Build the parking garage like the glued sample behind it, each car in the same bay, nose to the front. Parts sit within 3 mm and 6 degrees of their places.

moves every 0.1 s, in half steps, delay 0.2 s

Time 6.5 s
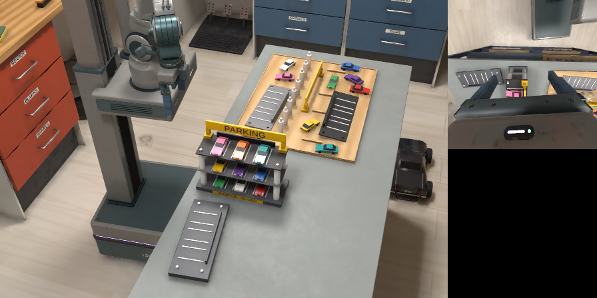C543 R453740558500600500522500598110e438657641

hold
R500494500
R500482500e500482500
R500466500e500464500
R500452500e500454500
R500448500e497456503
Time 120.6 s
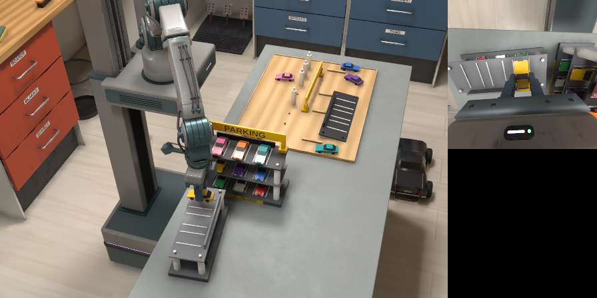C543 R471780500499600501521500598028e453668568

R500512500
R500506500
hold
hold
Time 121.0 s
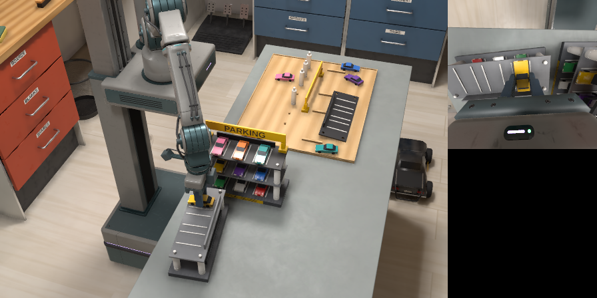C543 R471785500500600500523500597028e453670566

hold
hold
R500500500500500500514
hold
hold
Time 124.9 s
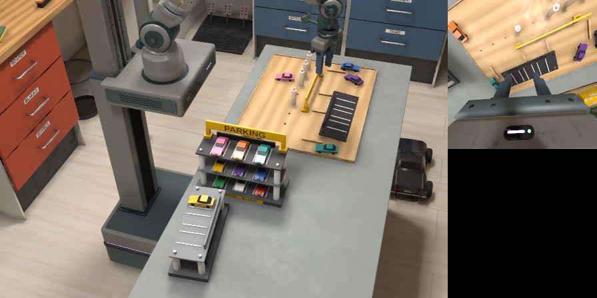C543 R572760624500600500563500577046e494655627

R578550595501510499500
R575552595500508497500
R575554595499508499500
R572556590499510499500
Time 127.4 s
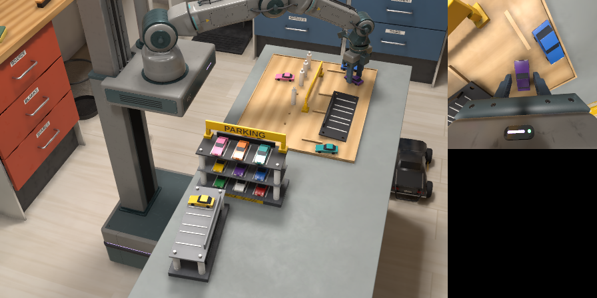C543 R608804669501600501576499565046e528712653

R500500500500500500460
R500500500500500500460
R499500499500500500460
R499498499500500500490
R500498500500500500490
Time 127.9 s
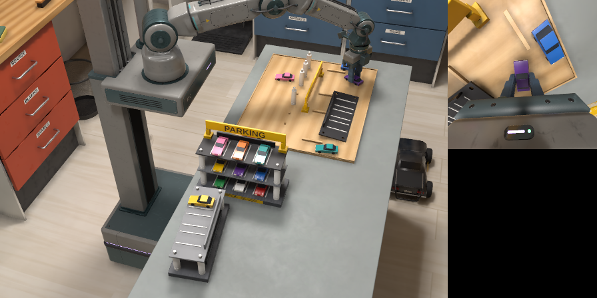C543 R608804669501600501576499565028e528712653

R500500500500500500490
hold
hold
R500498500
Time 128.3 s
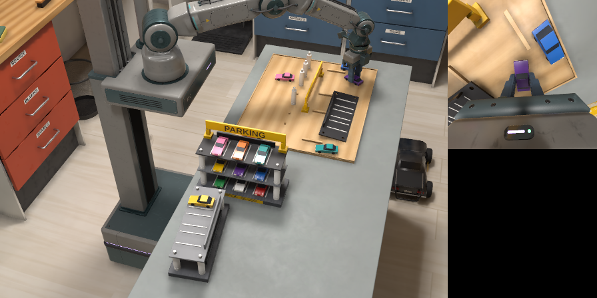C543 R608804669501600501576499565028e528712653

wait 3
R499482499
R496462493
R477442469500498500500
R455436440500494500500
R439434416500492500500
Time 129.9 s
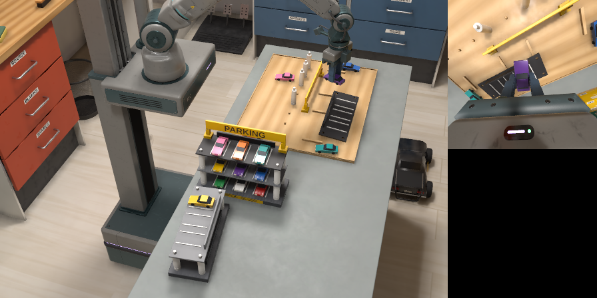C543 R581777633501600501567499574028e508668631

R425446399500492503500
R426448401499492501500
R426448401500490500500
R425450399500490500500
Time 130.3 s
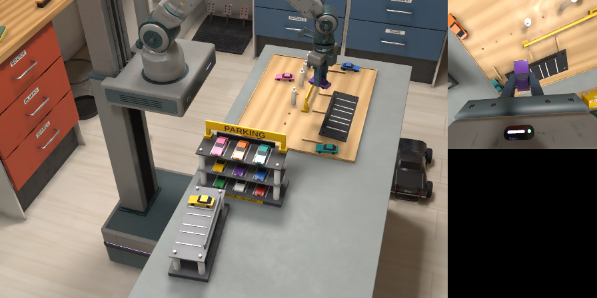C543 R565766612501600501562499579028e494656621

R424452398500490503500
R424456398500490503500
R424460398500490500500
R422464396500490500500
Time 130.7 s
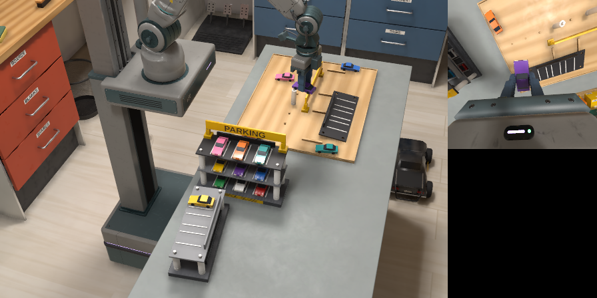C543 R549756591501600501556499583028e480648615

R421468395500490500500
R421474395499490501500
R419480394499490501500
R419486394499490501500
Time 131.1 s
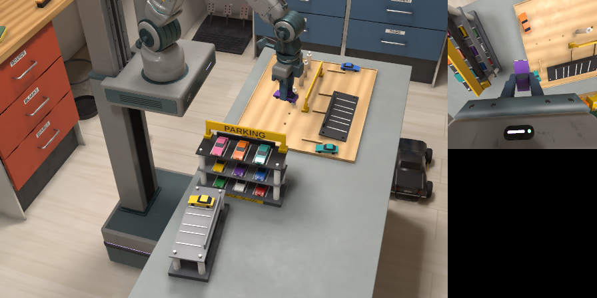C543 R533748570501600501549499587028e469644610

R421492392500490500500
R421502392500490500500
R418510392500490500500
R419516394500488500500e477524441
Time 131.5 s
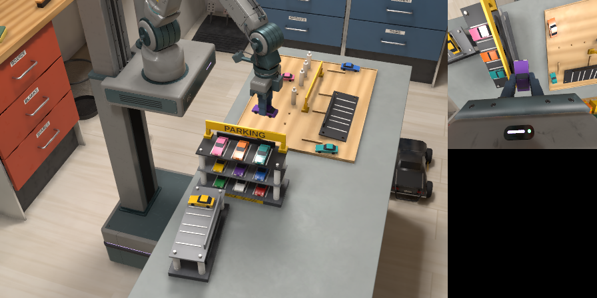C543 R516745548500600500543500590028e463644604

R422522394499488501500e475530437
R422530394499490501500e478534434
R422536396500490500500
R424542398499490499500
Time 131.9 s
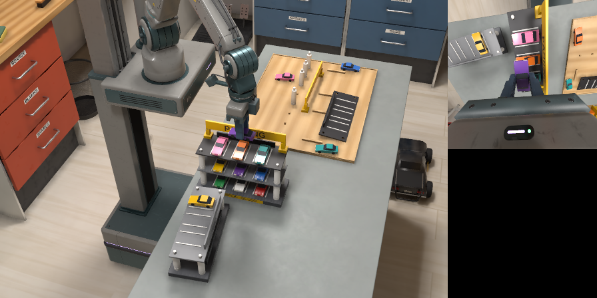C543 R499748525500600501535499594028e458649592

R425548399497490500500
R427554403497492500500
R432562409500492500500
R439572419500492500500
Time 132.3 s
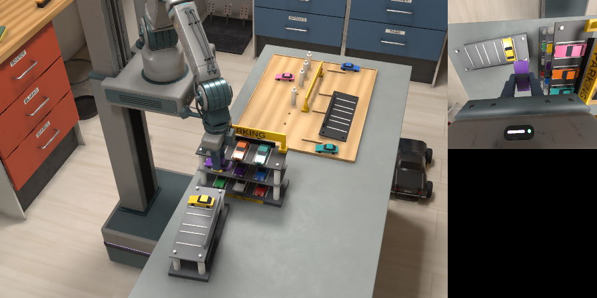C543 R483757504500600500528500596028e453659577

R450580431499492501500
R468570458
R486550480
R497526494
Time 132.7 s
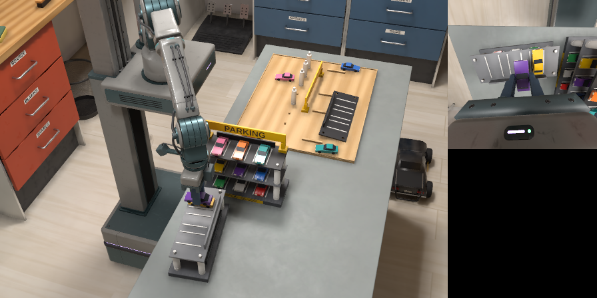C543 R470771487500600501523499597028e449673563

R500514500
hold
hold
hold
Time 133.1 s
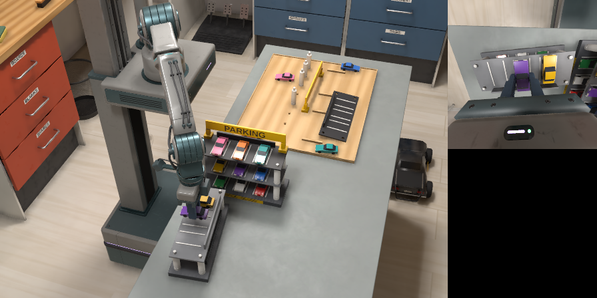C543 R468779484500600500522500598028e449678560

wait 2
R501516501500500497500
R501530501500498497500
R501530501
R501520501
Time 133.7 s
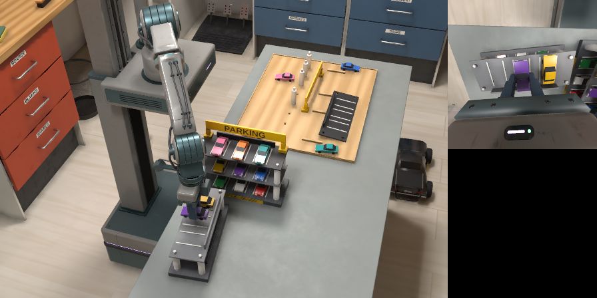C543 R468780485500600500522500598028e448679559

R501510501
R500506500
hold
hold
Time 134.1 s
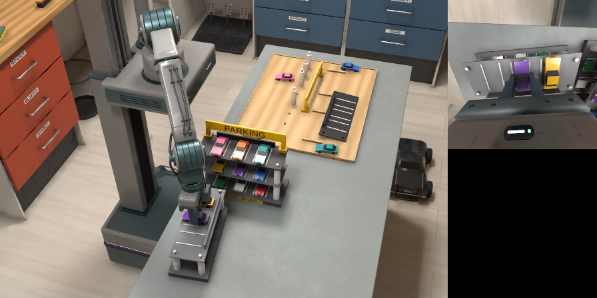C543 R468785485501600500521500598028e449681558

hold
R500500500500500500514
hold
hold
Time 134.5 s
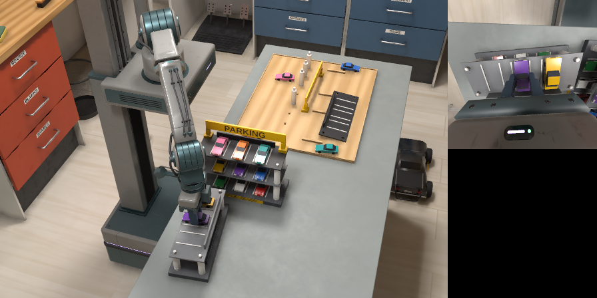C543 R468785485501600500521500598029e449681558

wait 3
R499482501
R503462506500498500500
R514438522500490500500
R527424543500482500500
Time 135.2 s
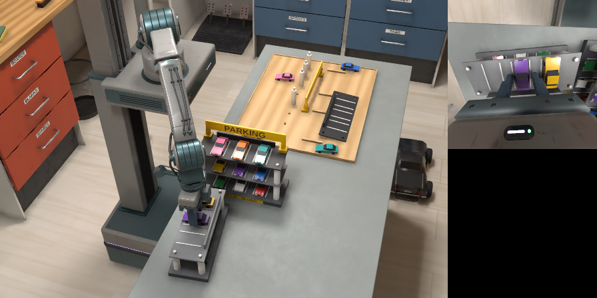C543 R468783485501600500521500598042e448680558

R536420555500478500500
R539426560500474500505
R549434573501468501500
R559440588501462501500
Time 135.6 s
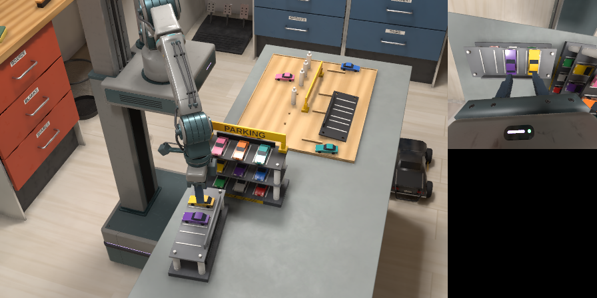C543 R474768494501600499509501600042e449669566

R566446601501458501500
R569454604501456501500
R569462604501456501500
R571466605501456501503
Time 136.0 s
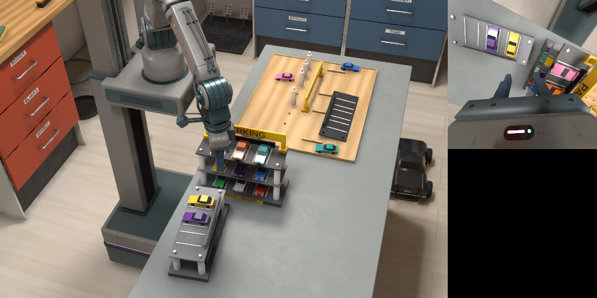C543 R486756512500600500481500598047e451656579

R572472606500454500500
R572476606500454500496
R574482608501454501500
R574486608501454501500
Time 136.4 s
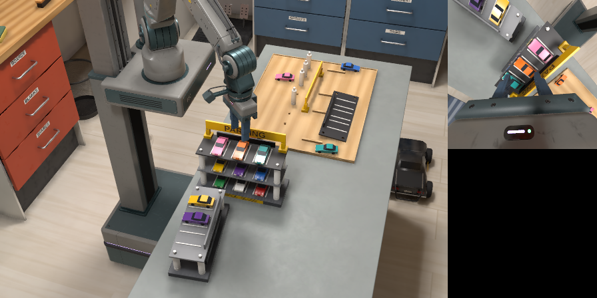C543 R501749534500600499450501587050e453648592

R572492609500454500500
R572496609500454500500
R572502609500454500500
R575506609500454500500
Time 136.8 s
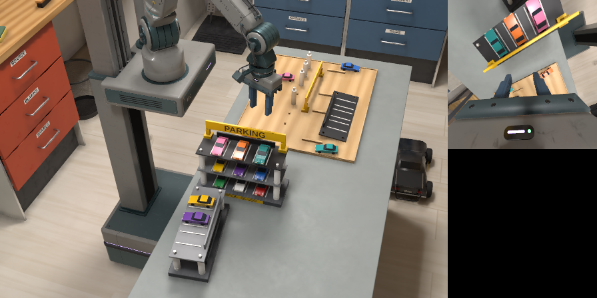C543 R517747556499600498425500566046e456644602

R574510608500454500500
R574512608500454500500
R574516608500454500500e540514502
R574518608499454499500
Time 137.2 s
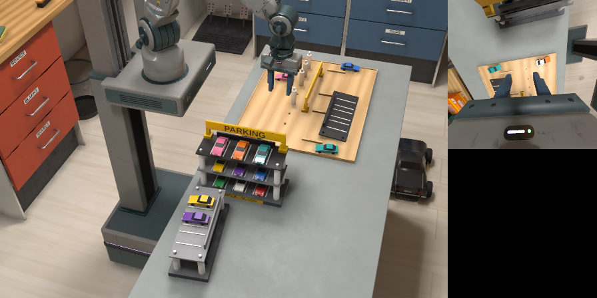C543 R532748579499600498407500537046e462643607

R572522606499454499500
R574526605500454500500
R572530606500456500500
R574530605499456499500
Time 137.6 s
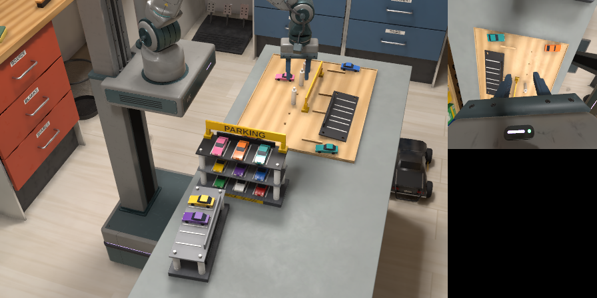C543 R547752601500600496400500505046e471646608

R572532606499454499500
R572534606499454499500
R571536605500456497500
R571536605500456497500
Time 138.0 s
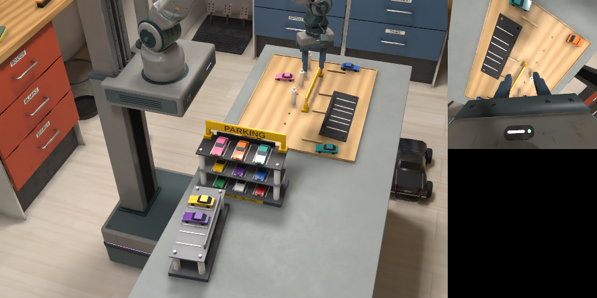C543 R563759623501600496404500472046e486654610

R571538605500456497500
R571540605499456499500
R571542605499456499500
R571542605500456497500
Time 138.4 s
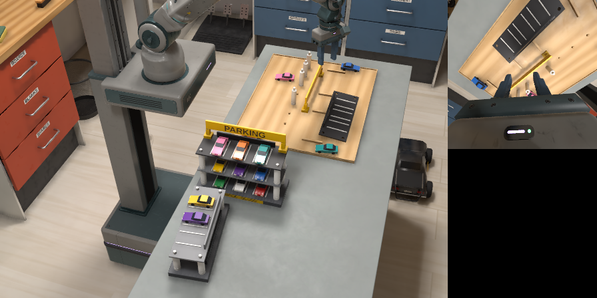C543 R578766645503600496417501444046e502665616

R571542602500456497500
R569544601500456497500
R568546599500458497500
R564552595500460497500
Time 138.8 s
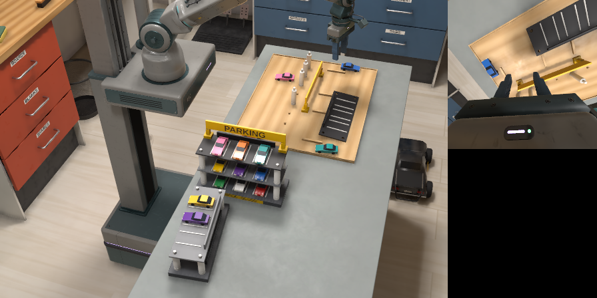C543 R592775667505600497439501420046e516681627

R556560583500464497500
R548566569501470499500
R532560542501480499500
R516546518500490497500
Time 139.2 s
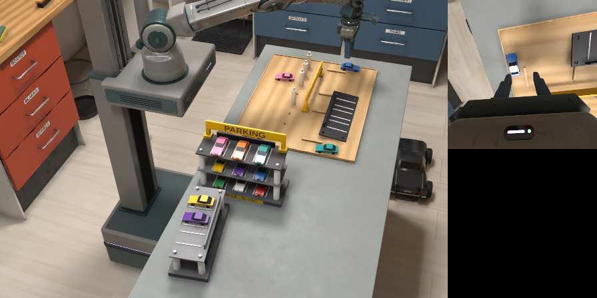C543 R605787685506600499463501407046e526701643

R506526503
R503512500
hold
hold
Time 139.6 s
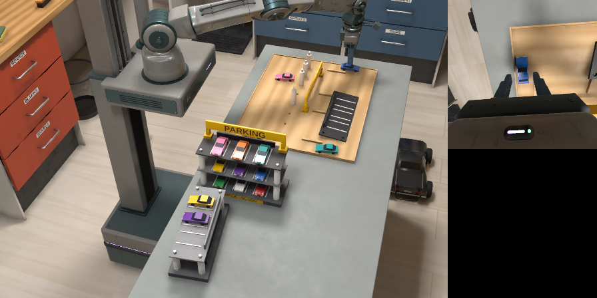C543 R608795689507600499470501405046e528713651

hold
R499500499
hold
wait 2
R500520500
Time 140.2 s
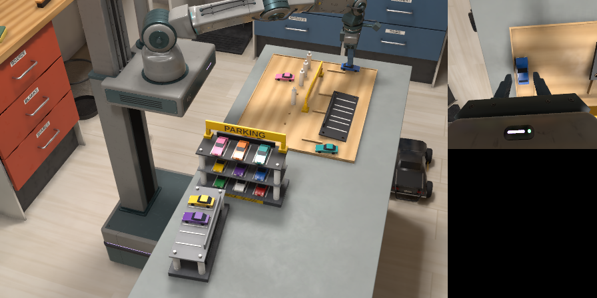C543 R608796689508600499470501405046e528713651

R499540499499500499500
R499542499
R501526499
R501514499
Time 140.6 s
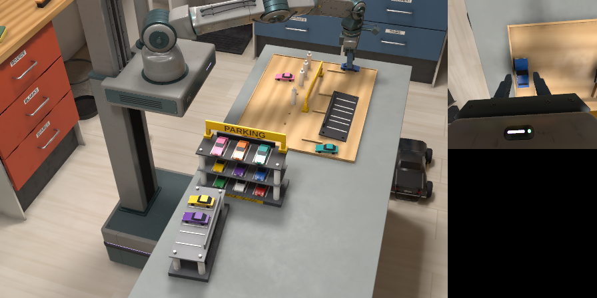C543 R608801689508600499470501405046e529716651

R500510500
R500504500
hold
R500500497500500500460
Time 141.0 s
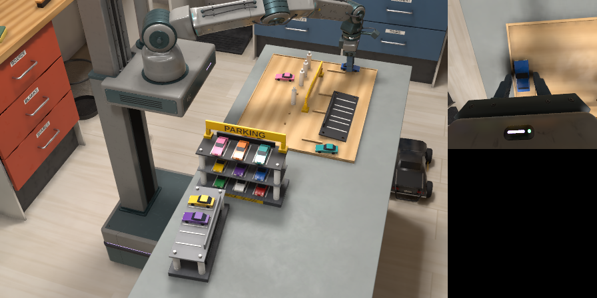C543 R608804689508600498470501405046e529718652

R499500499500500500460
R500498500500500500466
R500498500
hold
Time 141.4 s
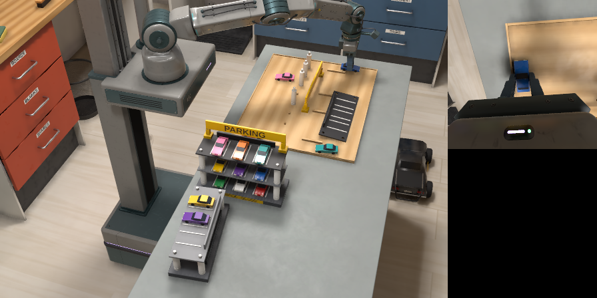C543 R608804689508600498470501405028e529718651

hold
hold
R499482499
R496462493500502500500
R481444468500512497500
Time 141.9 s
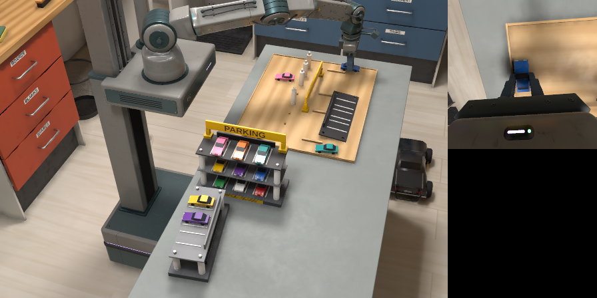C543 R608803689508600498470501405028e529717651

R462440438500524500500e483406425
R445440410500534500500e475394408
R436446396501540501500
R429452389500544503500
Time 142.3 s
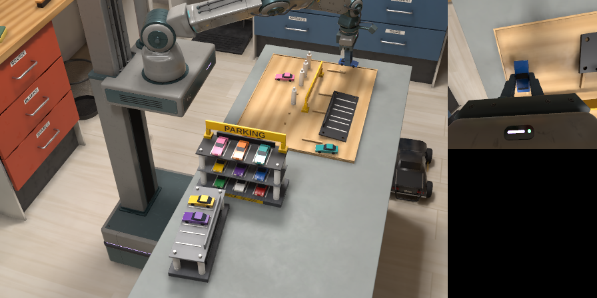C543 R603793681509600497459501409028e527705643

R428454388500544503500
R429454389499544501500
R429454389500544500500
R428452391500544500500
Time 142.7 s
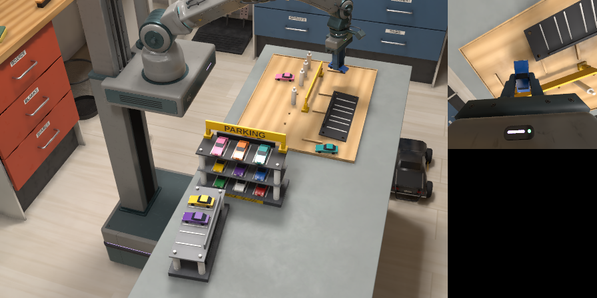C543 R588783658508600495434501425028e518684626

R431452391499544501500
R431450391500544503500
R431452391501542501500
R431450391500542500500
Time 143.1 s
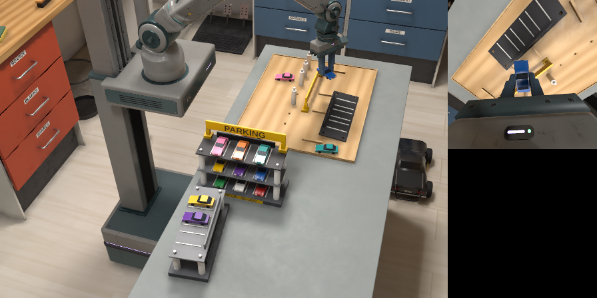C543 R574773636506600492414501449028e504667616

R429452392499542501500
R431452393499544501500
R431454391500544500500
R431456391500544500500
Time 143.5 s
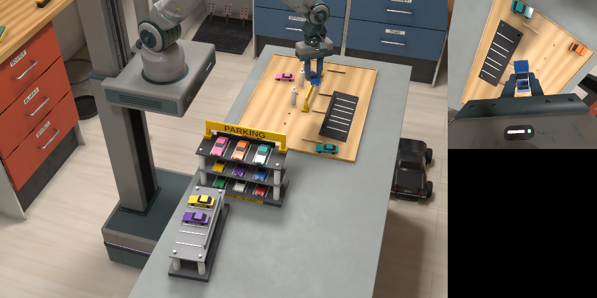C543 R559763613503600491403501477028e488655610

R429458392501542501500
R431460391500542500500
R429464389500544500500
R426468389499544501500
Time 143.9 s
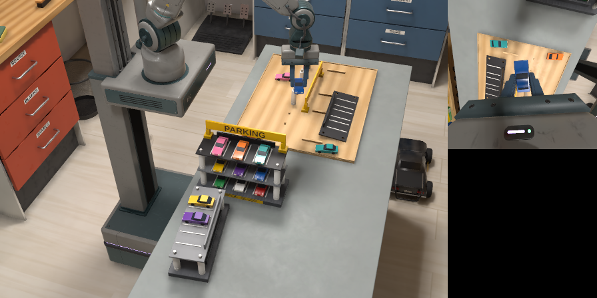C543 R544754591501600491400502508028e473648608

R428472388499544501500
R429476386500544500500
R428480388500546500500
R426484386500546500500
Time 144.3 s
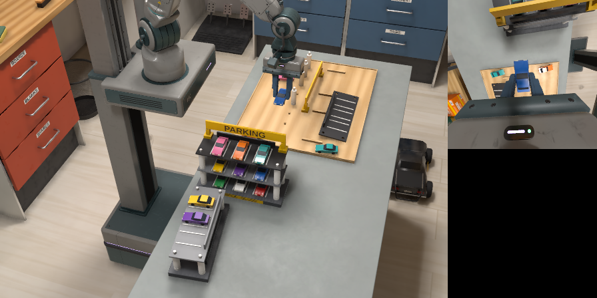C543 R529748568498600491408502539028e463644606

R426490386499544501500e478510462
R426498386499544501500
R426504386500546500500
R426510386499546499500
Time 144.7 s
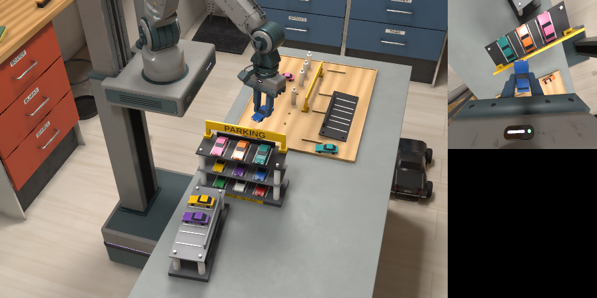C543 R514745544495600492425501567028e458645600

R426514386497544500500
R428522388497544500500
R429526389500544500500
R429532389500544500500
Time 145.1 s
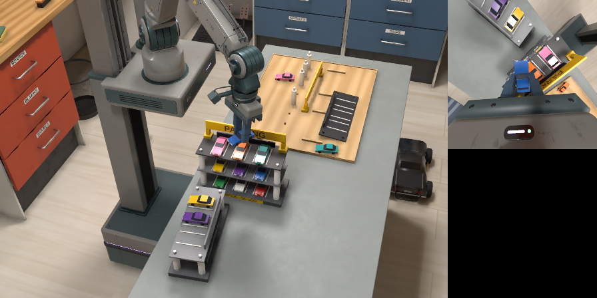C543 R498747521493600494451502587028e456650590

R429536389499542499500
R432540392497542500500
R432544395497542500500
R435552398499542501500
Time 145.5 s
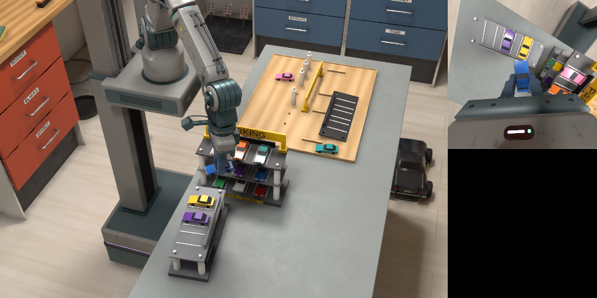C543 R483754498492600497480502598028e454660576

R436560402499540499500
R445568413499534499500
R454574427497528500500
R474566455499518501500
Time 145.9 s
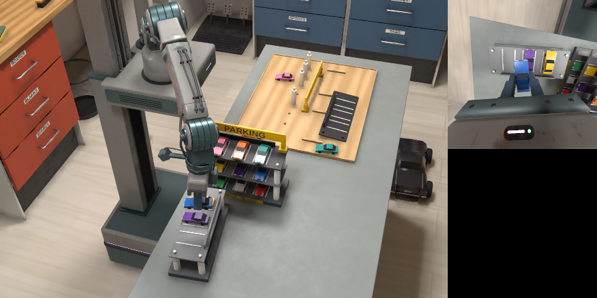C543 R469765477492600499510502600028e453678561

R487550479499510501500
R497526494
R500512500499500499500
hold
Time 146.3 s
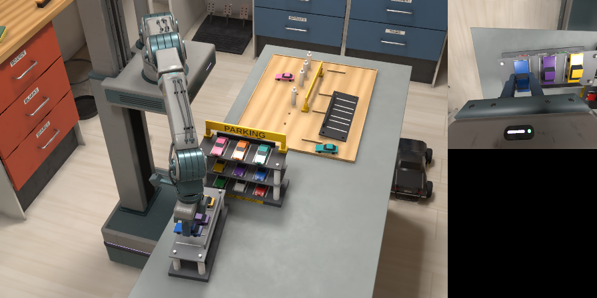C543 R464778469491600500522502598028e451695552

R501502501
hold
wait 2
R500514500503500500500
R501528501504500501500
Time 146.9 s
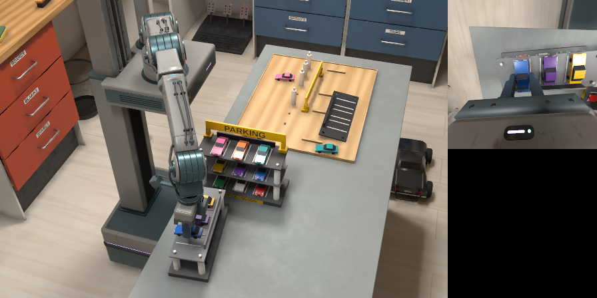C543 R464779469491600499521503598028e451695552

R501532501504500501500
R500520500
R499512501
hold
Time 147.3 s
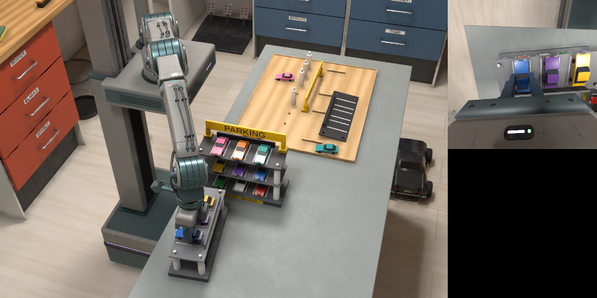C543 R464783469491600502521500598028e452699550

R500502500
hold
hold
R500500500500500500515
R500500500500500500514
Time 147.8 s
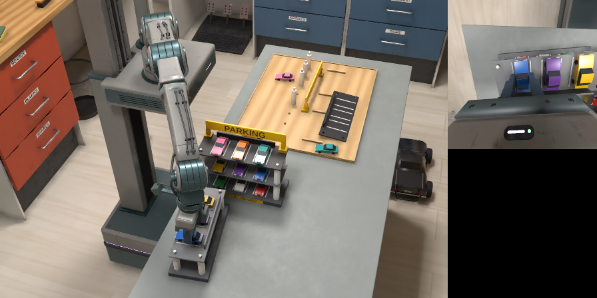C543 R464785469491600502521500598028e452700550

hold
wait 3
R501482501
R503462508
R515440528
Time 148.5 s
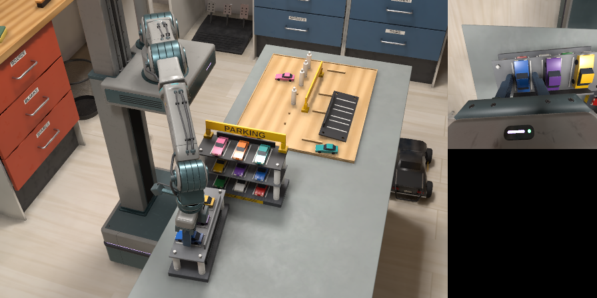C543 R464785469491600502521500598042e452700550

R525430552500500497500
R536426574
R542430591501502496496
R551438603500500494500
